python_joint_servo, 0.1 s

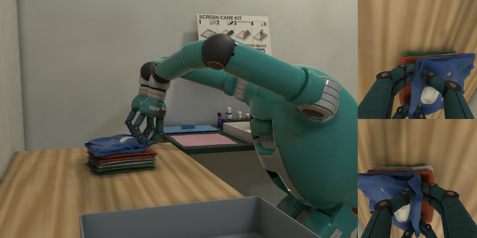R joints 126 73 -86 108 95 -75 -124, 551 -169 95, 23 8 -97, -96 -13 -24, 4, tips 0 -10 143, 12 10 145, -12 11 146. L joints 142 34 -98 88 -79 72 89, 542 -58 95, 25 -2 -97, 96 14 24, 5, tips 0 13 144, 12 -10 145, -12 -10 145. Torso joints 351. Base. Camera 768 1223 357, -25 -96 -14, -97 26 0
right.servo_j([2.198, 1.276, -1.498, 1.891, 1.657, -1.307, -2.173])
right.gripper.move(0.004)
right.move_thumb(0.000, -0.010, 0.143)
right.move_index(0.012, 0.010, 0.145)
right.move_middle(-0.012, 0.011, 0.146)
left.servo_j([2.479, 0.599, -1.717, 1.530, -1.371, 1.249, 1.553])
left.gripper.move(0.005)
left.move_thumb(0.000, 0.013, 0.144)
left.move_index(0.012, -0.010, 0.145)
left.move_middle(-0.012, -0.010, 0.145)
torso.move(0.351)
base.move(0.000, 0.000, 0.000)

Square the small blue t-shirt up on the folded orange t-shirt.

right.servo_j([2.198, 1.281, -1.497, 1.900, 1.657, -1.308, -2.169])
right.gripper.move(0.000)
right.move_thumb(0.000, 0.000, 0.139)
right.move_index(0.012, 0.002, 0.142)
right.move_middle(-0.012, 0.002, 0.142)
left.servo_j([2.480, 0.602, -1.717, 1.540, -1.372, 1.249, 1.560])
left.gripper.move(0.000)
left.move_thumb(0.000, 0.002, 0.139)
left.move_index(0.012, -0.001, 0.142)
left.move_middle(-0.012, -0.002, 0.142)
